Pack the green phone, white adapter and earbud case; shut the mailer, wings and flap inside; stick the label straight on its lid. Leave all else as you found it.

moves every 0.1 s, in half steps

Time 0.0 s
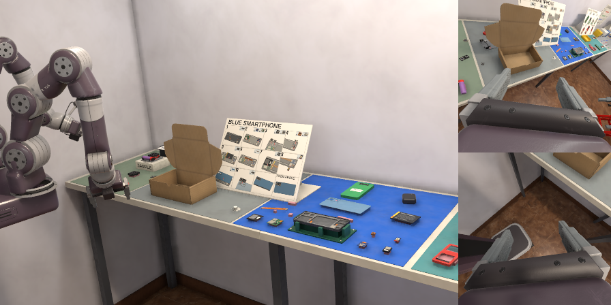C516 R395640622488574566596493525094e394528584 L373610709586550513525482405094e305518682

R498498499 L498498499
R502502494494478487500 L475510503502506505500
R511506487487442467500 L440526511506518511492
R517508483482420457500 L416536517509524514500
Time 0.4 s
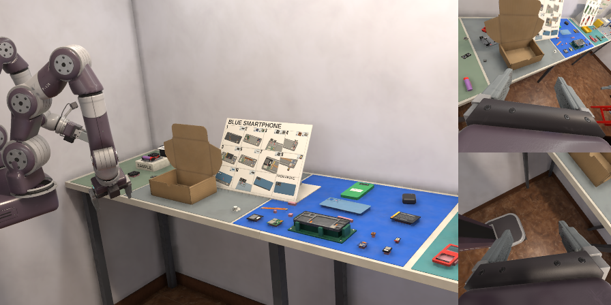C516 R397641620483581557583481552094e393527587 L365614711584554508518486403086e303518684

R520508482483412455500 L409538519509526516491
R521508480482410457500 L412538517509528516500
R524508477482410459500 L417536515509528514493
R526508476483410461500 L422534513508528514500
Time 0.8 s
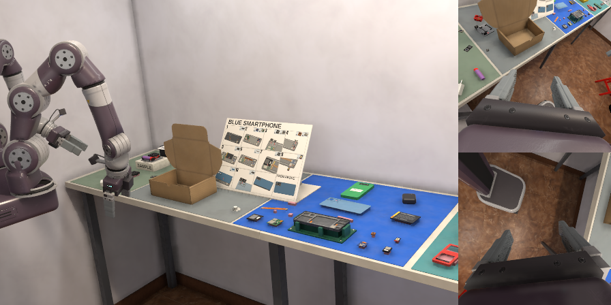C516 R402643615481593532523473593094e390524594 L347622714578563496499494400071e296520694

R528506478484410464500 L427532511508528514494
R528506478484408464500 L432530510510528513500
R530506477485406466500 L438528510510528513495
R532506478486408469500 L457520507507522509500
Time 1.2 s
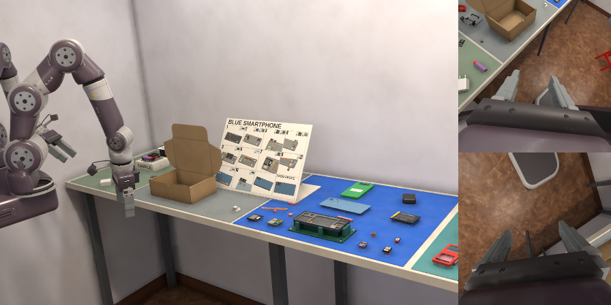C516 R409644611492599510451487586094e388523599 L333628717570570485479500402060e290523701

R534506479486406471500 L480508501
R534506479485404477500
R534506479484402485500
R532506478484404492500
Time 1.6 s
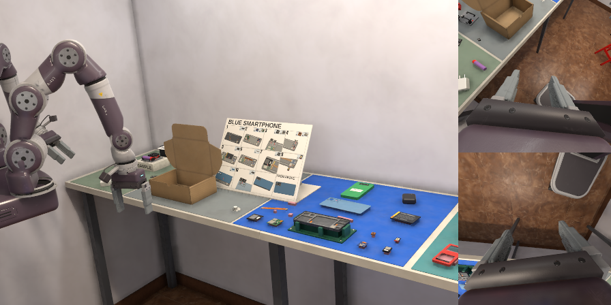C516 R417646607504600498405505530094e388524601 L332629717569571484477500403060e289524702

R532506478483404494500
R532506478481404495500
R533506476480402497500
R535504477479402498500
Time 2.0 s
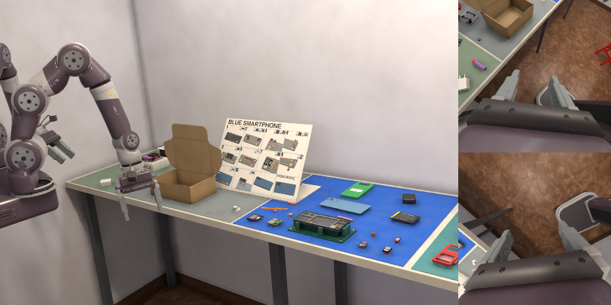C516 R424647603512599490410507457094e391526602 L332629717569571484477500403060e289524702

R535504477477404500500
R535504477477404500500
R534506479477404500500
R534506479474404501500
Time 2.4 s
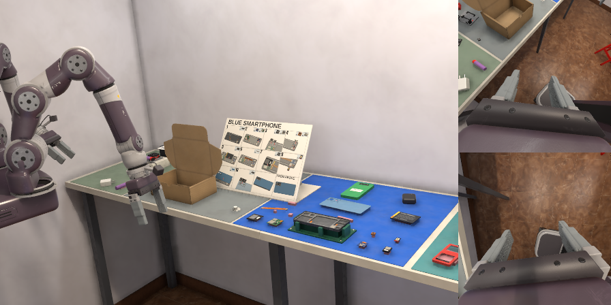C516 R433649599522596485463494407094e393529602 L332629717569571484477500403060e289524702

R536504478474404501500
R536504478473406503500
R536504478471406502500
R536504478470406501500
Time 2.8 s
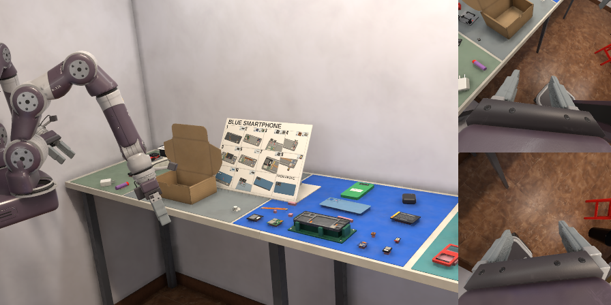C516 R441650594532593484533473410094e395532600 L332629717569571484477500403060e289524702

R536504480470406501500
R536504480469406503500
R536504480467406502500
R538506480465406502500
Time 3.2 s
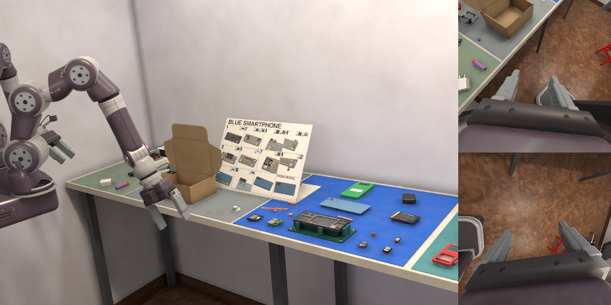C516 R450651591541590487583457464094e397536596 L332629717569571484477500403060e289524702

R538506480465408502500
R539510483492432510500
R544512485532470527500
R551512485562490545500
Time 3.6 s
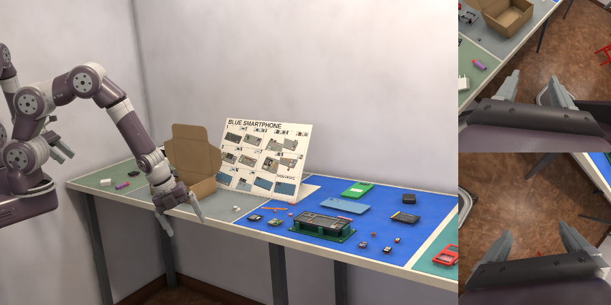C516 R459654588531595508595469499094e402540588 L331629717569570484477500403060e289524702

R555508485579492552500
R551504483573482543500
R543502482558472527500
R538500485547468516500
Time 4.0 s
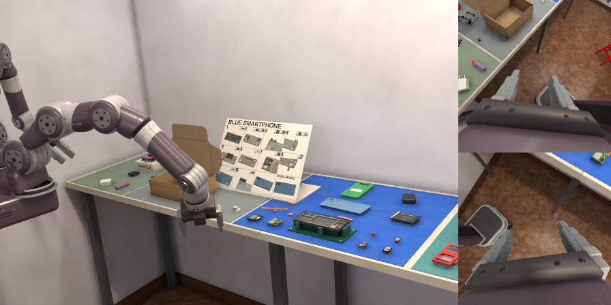C516 R470656583497585553600498509094e417561570 L332629717569571484477500403060e289524702

R530500490538470513500 L495500502
R515500495523484507500
hold
hold
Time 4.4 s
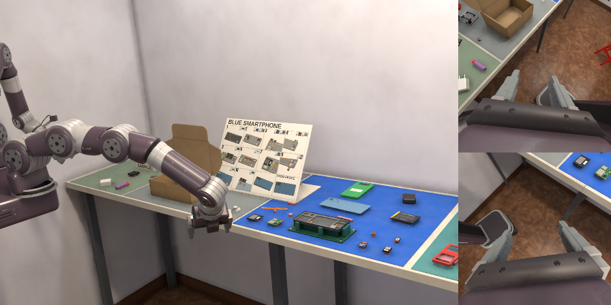C516 R473656582487577563598500520094e422580565 L332629717569571484477500403060e289524702

hold
hold
hold
R497496501 L498498499
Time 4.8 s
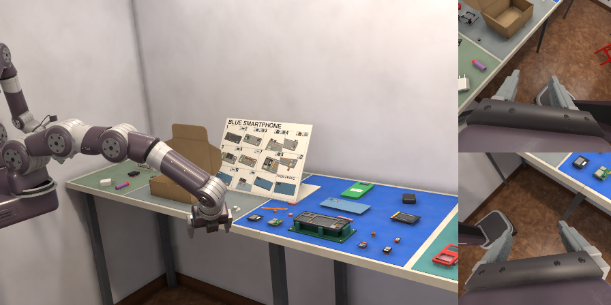C516 R473656582487577563598500519094e422580565 L332629717569571484477500403060e289524702

hold
L496498500
hold
hold
hold
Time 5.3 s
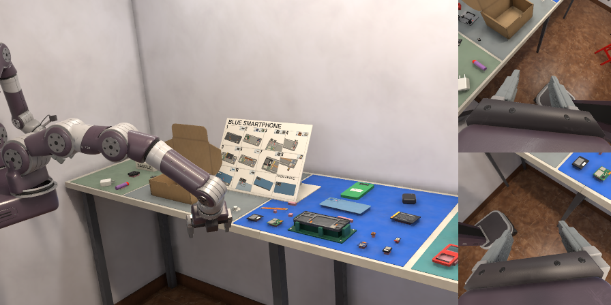C516 R473656582488577563598500519094e422579565 L332629717569571484477500403060e289523702

B501498502
B504493506
B507486511
B511478516
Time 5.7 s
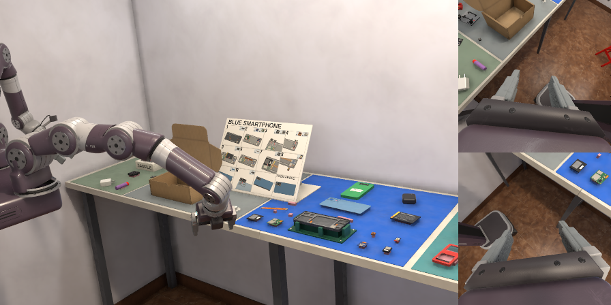C516 R477655585486577563598500522094e426579566 L333629716569570485479500402060e291523701

B514472522
B518466527
R501500498500498500500 B521461531
B524456536
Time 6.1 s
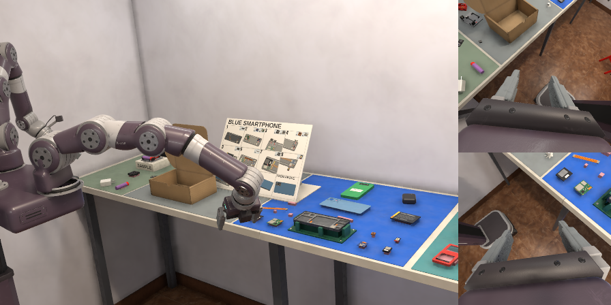C516 R496655593480577561595500531094e445579570 L341629712570571491488500401060e300523694

R502500501 B526451540
R502500501 B528447542
B530443545
B532441547
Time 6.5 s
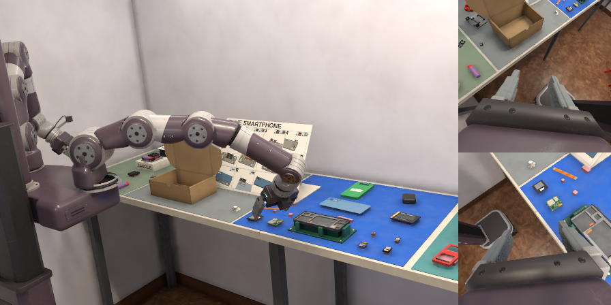C516 R523656610472577558590500543094e474580580 L354629706571571501501500400060e314523684

B534439549
B535438551
B534438551
B534438550
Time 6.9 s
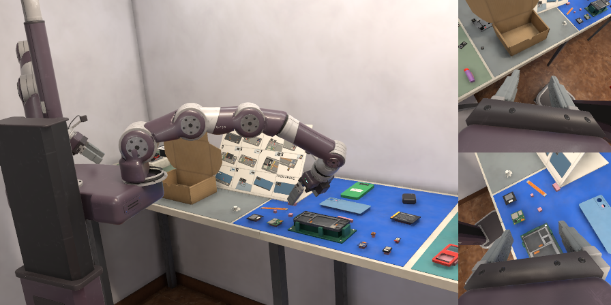C516 R551656634464577553583500556094e507580596 L369629703570571512516500401060e333523675

B534438550
B533440549
B531443546
B530445544
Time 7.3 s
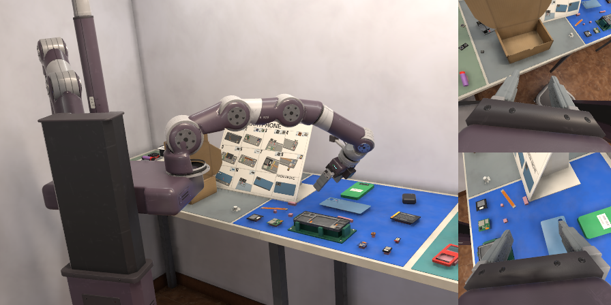C516 R574656660456577547574500568094e537580617 L384629702567571522530500405060e353524669

B527449541
B525453537
B522459533
B519464529
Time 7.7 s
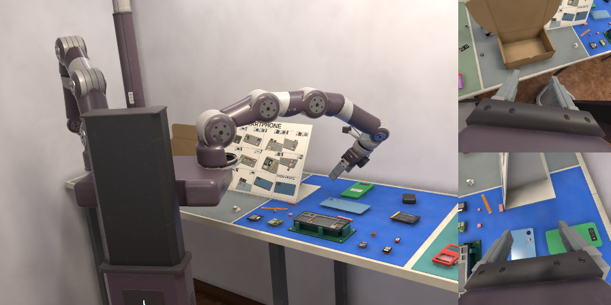C516 R589656682451577542566500575094e557579636 L395629703564571529541500409060e368524666

B516469524
B513475520
B509483515
B505489509
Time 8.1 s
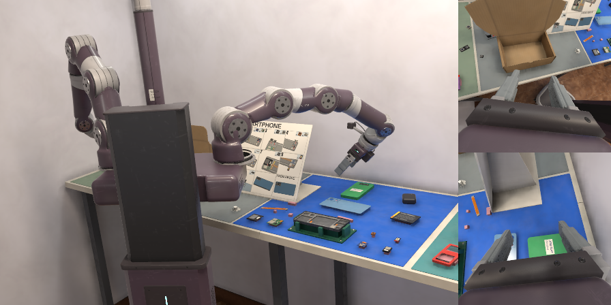C516 R595656693449577539562500579094e567579647 L401629704563571532545500411060e377524665

hold
hold
hold
hold
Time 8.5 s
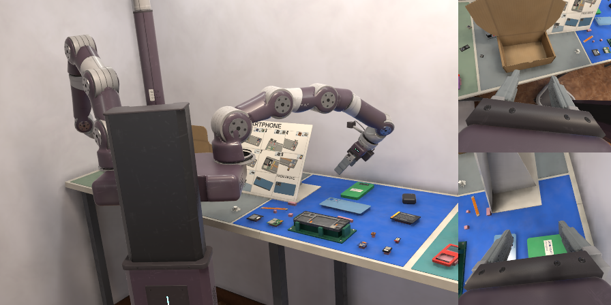C516 R595655693449577540561500579094e568579648 L400629704563571533546500411060e378524665

hold
hold
hold
hold
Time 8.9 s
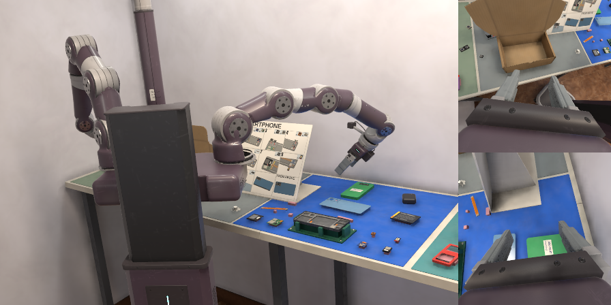C516 R595656693449577539561500579094e568580648 L401629704563571532546500411060e378523665

R499496497500530500500
R502498494500560500500
R504496491500570500500
R504496489498570499500
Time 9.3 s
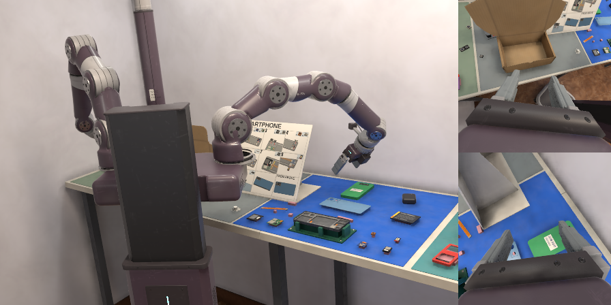C516 R596656693469576557588500547094e566568643 L401629704563571532546500411060e378524665

R506496490498570499500
R507496488498570499500
R508498486498570499500
R508498486498570499500
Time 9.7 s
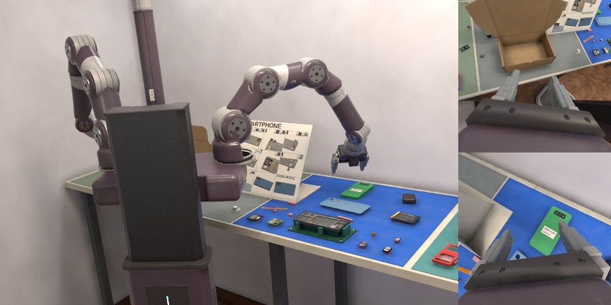C516 R598656690503576564600500495094e559557640 L401629704563571532546500411060e378523665

R508498484498570499500
R507498481498568499500
R507498481501570498500
R507498481499564497500
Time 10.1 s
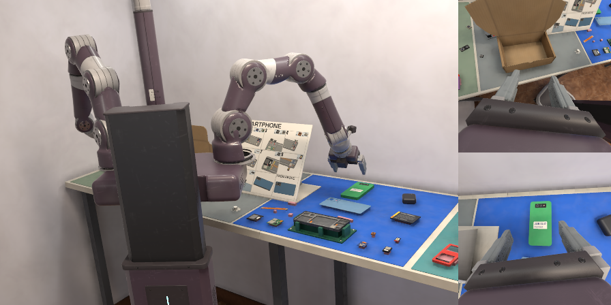C516 R600656686535576554584500446094e549552641 L401629704563571532546500411060e378523665

R502498488498540499500
hold
R502498501
hold
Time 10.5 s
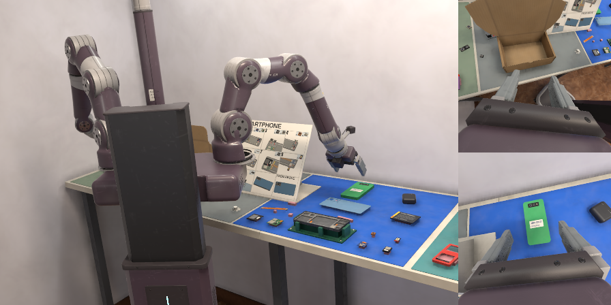C516 R600656685541577549577500436094e544552641 L401629704563571532546500411060e378523665

hold
hold
R512524518
R528550534
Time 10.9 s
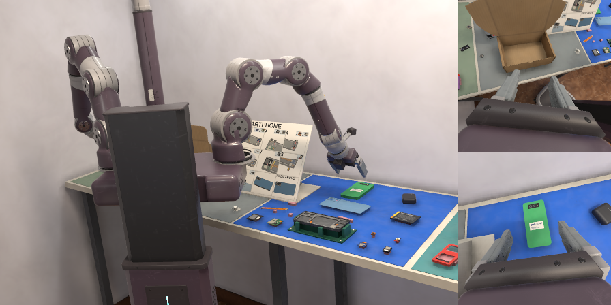C516 R602660688541577549577500436094e546555643 L400629704563571533546500411060e378523665

R535562542
R534558541
R525552531
R518544520
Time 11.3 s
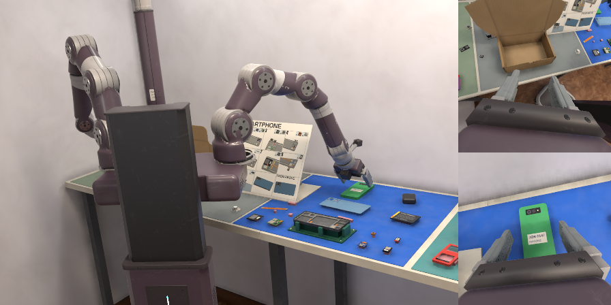C516 R609673696540577549577500436094e552568649 L401629704563571532546500411060e378523665

R510536513
R504532506
R501518503
hold
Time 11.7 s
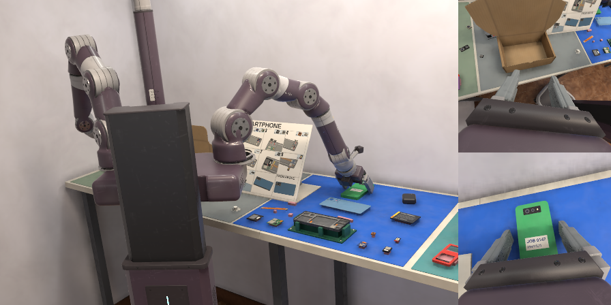C516 R610679697541577549577500436094e553576650 L401629704563571532546500411060e378523665

hold
hold
R499498497
R501498498500500500462
hold
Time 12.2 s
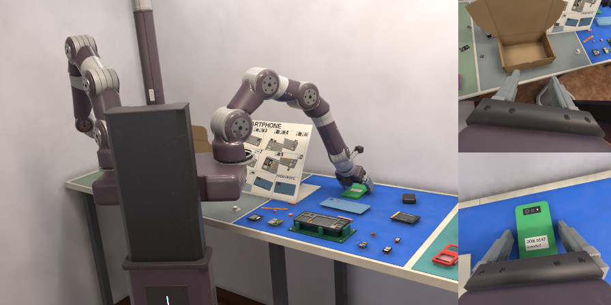C516 R610678697541577549577500436076e553576650 L401629704563571532546500411060e378523665

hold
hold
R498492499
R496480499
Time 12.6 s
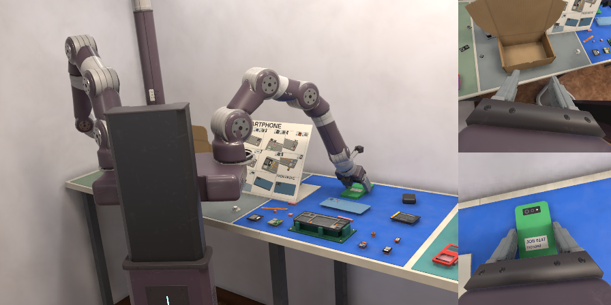C516 R610678697541577549577500436071e553576650 L401629704563571532546500411060e378524665

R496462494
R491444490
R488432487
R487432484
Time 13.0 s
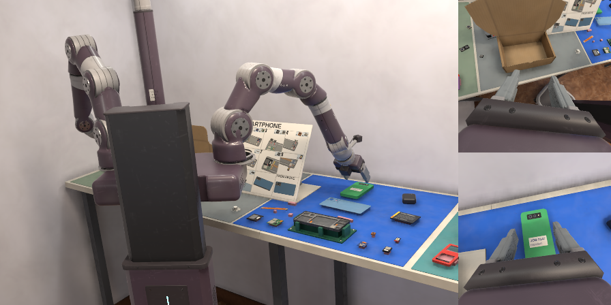C516 R608666695541576550577500436072e551566649 L401629704563571532546500411060e378523665

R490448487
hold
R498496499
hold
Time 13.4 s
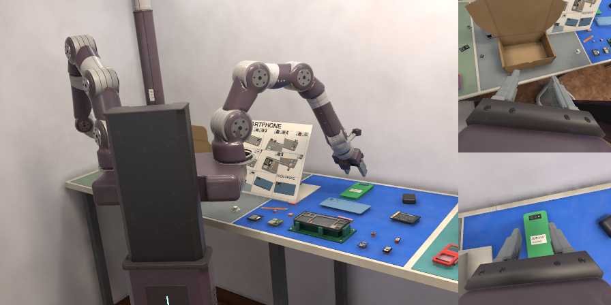C516 R608661694541577549577500436056e549560647 L401629704563571532546500411060e378524665

hold
R498516499
R498536499500500500524
R499544502
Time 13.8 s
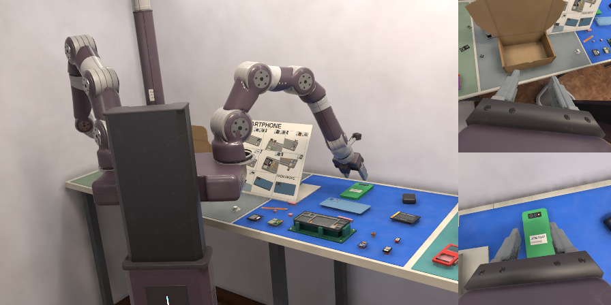C516 R608666695541577549577500436076e550563648 L401629704563571532546500411060e378523665

R501544503501500498531
R503542503
R503540503
R503532503
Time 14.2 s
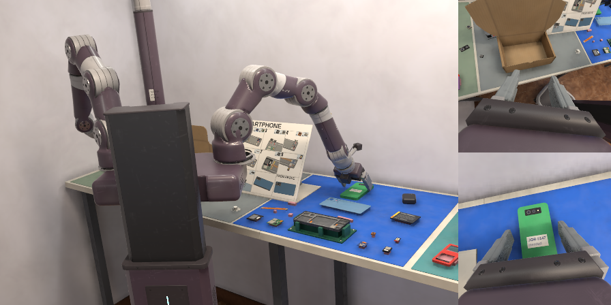C516 R609676696541577550577500437092e552573649 L401629704563571532546500411060e378523665

R501526503
R500514500
hold
hold
hold
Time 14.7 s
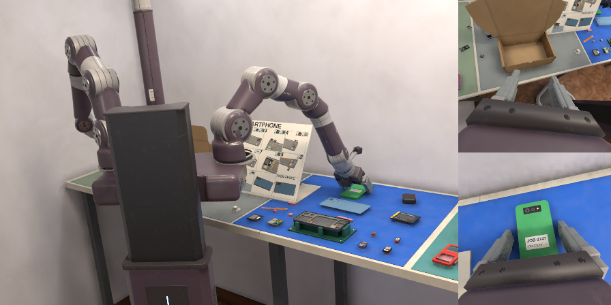C516 R609679696541576550577499436092e552576650 L401629704563571532546500411060e378523665

hold
R498500499500500500464
hold
hold
R500500500500500500500
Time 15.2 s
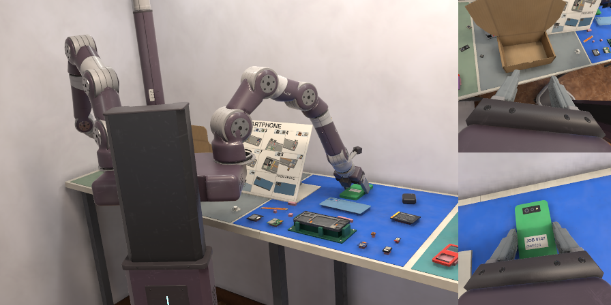C516 R609679696541576550577500437071e552576650 L400629704563571532546500411060e378523665

hold
hold
R501488498
R499474497
R496452494
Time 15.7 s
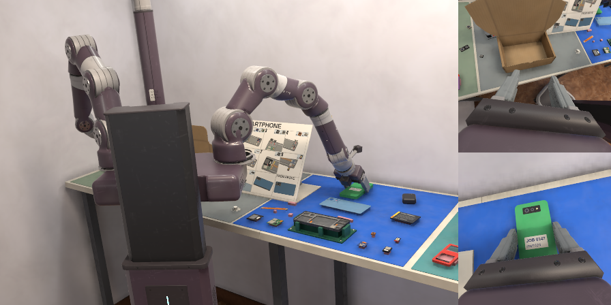C516 R609677696541577550577500437071e552574649 L401629704563571532546500411060e378524665

R492436488
R488430487
R488434487
R493458491
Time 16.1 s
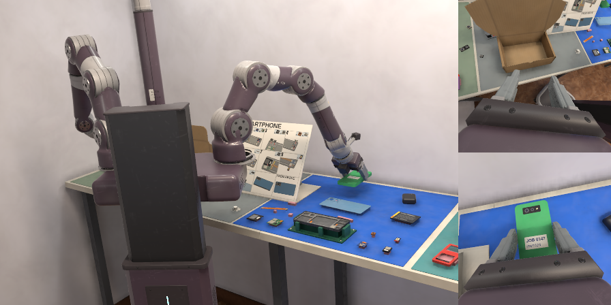C516 R607663694541576550577499436071e549561647 L401629704563571532546500411060e378523665

hold
hold
hold
R470484478500478500500
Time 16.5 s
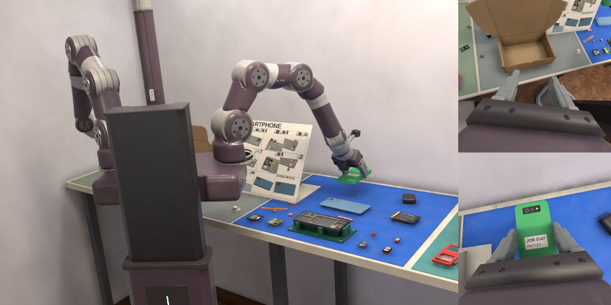C516 R607662693541576550577500437071e548560646 L401629704563571532546500411060e378523665

R437470457500458500500
R424466447502450501500
R424468447502448501500
R426472448501448503500
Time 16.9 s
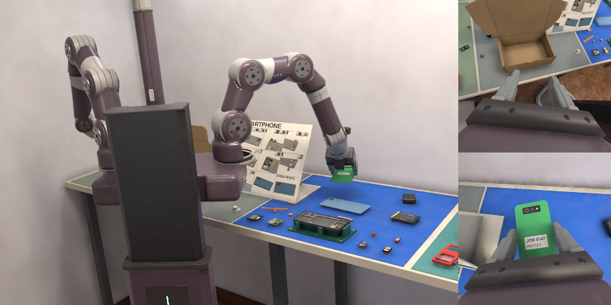C516 R592656683523576561594499466071e548551637 L401629704563571532546500411060e378523665

R428472449501448503500
R424472452501448503500
R425472456499448502500
R422472463499448502500
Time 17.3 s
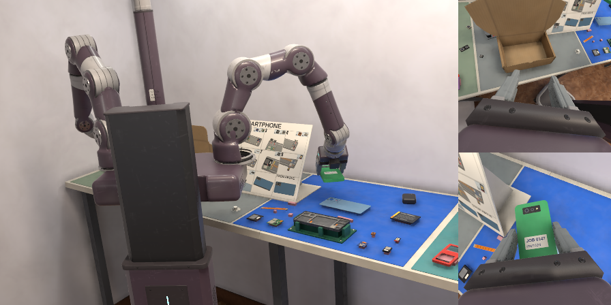C516 R577650673498577564600499504071e548544629 L401629704563571532546500411060e378524665

R421474472502448501500
R417476481502450501500
R410478489499452502500e486474508 Le501500498
R400478502499458502500
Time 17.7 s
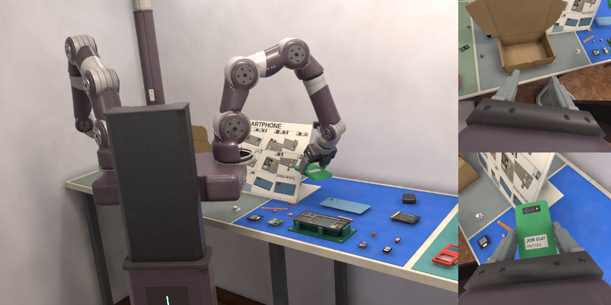C516 R559645668475577559592499540071e545539628 L401629704563571532546500411060e378524665

R395478517502466501500
R393480534502470501500
R393484544499470502500
R398488548499472502500
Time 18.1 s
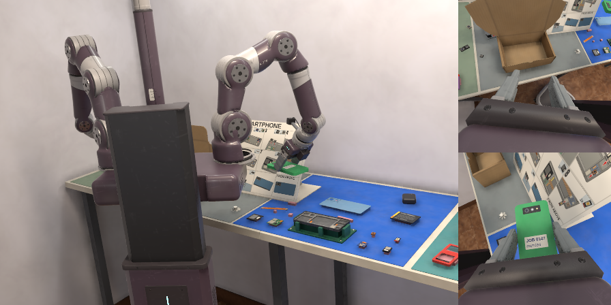C516 R537642675462577551580500560071e535533636 L400629704563571532546500411060e378524665

R401490550502474501500
R401494550502474501500
R398496547501474503500
R401500545502482501500
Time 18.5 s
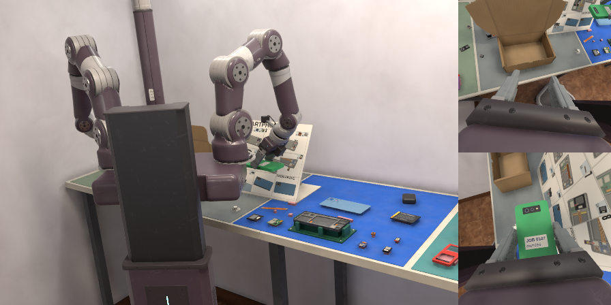C516 R515641687452577542566500575071e525532646 L401629704563571532546500411060e378524665

R402502544502492501500
R401506541
R401510541
R401512539
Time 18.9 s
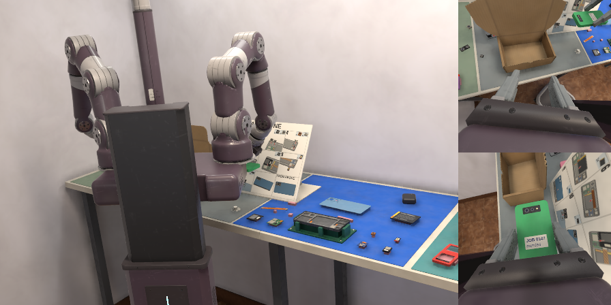C516 R493643697451577541564500577071e512534653 L400629704563571532546500411060e378524665

R400514537
R402514537
R403516540500500500500
R404516542
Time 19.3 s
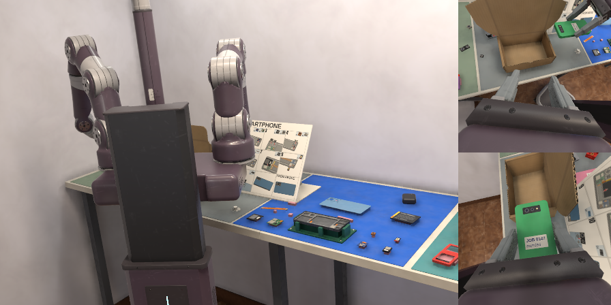C516 R471647706451577541564500577071e498538659 L400629704563571532546500411060e378524665

R405516545
R408514550
R411514553
R413514559502500501500
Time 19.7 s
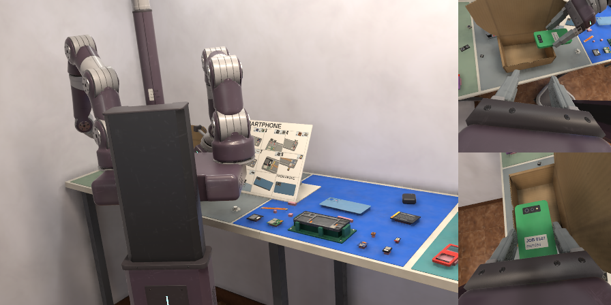C516 R451651718451577540564500577071e486544665 L400629704563571532546500411060e378524665

R413512563
R415512566
R423510560502500501500
R451504537
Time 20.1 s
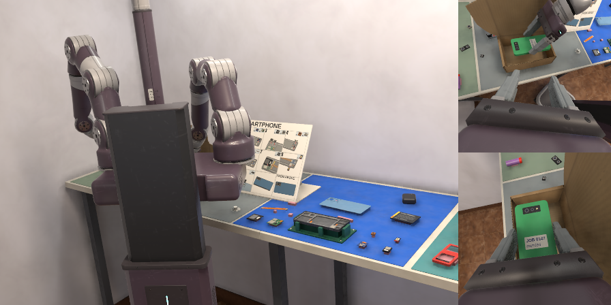C516 R432655732451577540563500577071e475552674 L400629704563571532546500411060e378524665

hold
R501494498
hold
hold
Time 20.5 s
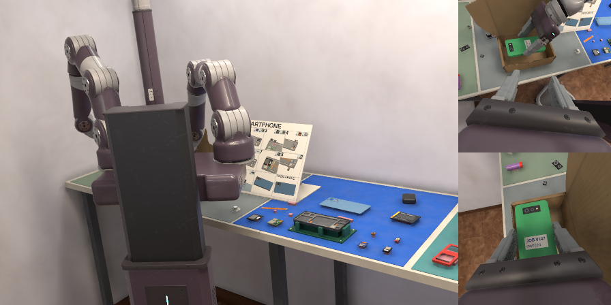C516 R430655733451577541564500577071e473553674 L400629704563571532546500411060e378523665

hold
R506522500
R515544501
R518552503
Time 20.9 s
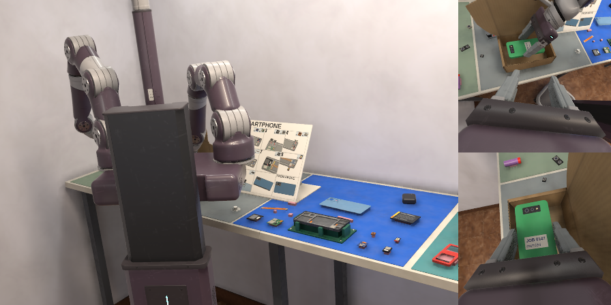C516 R431660734450577541563500577071e474557676 L400629704563571532546500411060e378524665

R517552500
R513550501
R509546499
R507542498
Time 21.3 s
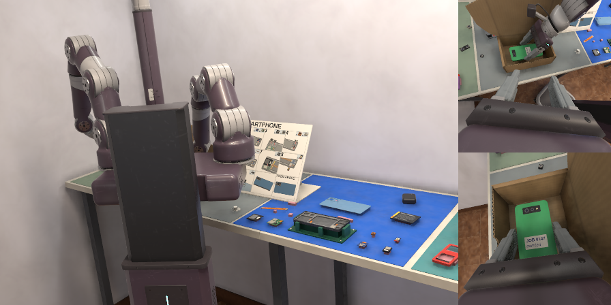C516 R433671735450577541563500577071e474567679 L400629704563571532546500411060e378523665

R507538498
R504526500
R503516499e499516508
Re498508506
